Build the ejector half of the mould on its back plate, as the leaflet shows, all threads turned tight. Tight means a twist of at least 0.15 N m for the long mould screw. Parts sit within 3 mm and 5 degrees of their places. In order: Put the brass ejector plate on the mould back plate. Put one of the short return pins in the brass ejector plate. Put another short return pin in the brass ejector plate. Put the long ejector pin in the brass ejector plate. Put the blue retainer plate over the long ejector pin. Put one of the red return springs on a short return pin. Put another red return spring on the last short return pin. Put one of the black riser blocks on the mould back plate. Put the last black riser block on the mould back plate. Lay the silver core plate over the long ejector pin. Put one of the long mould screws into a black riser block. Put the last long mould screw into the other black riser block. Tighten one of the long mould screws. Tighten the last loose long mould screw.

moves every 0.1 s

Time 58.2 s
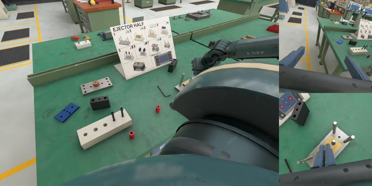C545 R579603390502585553600499498005e610521302 L391560208482532593598500519110e451596140 E454545

hold
R500501500
hold
hold
R500500500499500500511
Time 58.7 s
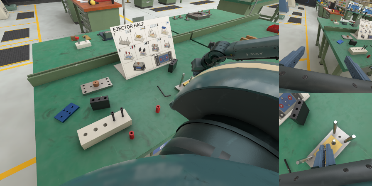C545 R579604390502585553600499498005e610521302 L391560208482532593598500519110e451596140 E454545

hold
R500500500
hold
R500493500
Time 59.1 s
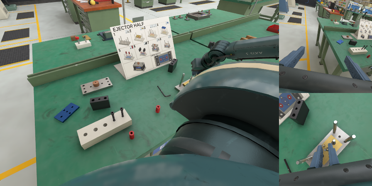C545 R579604390502585552600499498016e610521302 L391560208482532593598500519110e451596140 E454545

R500481500
R496469499
R490460497499501500500
R477467493498502500540e500497497
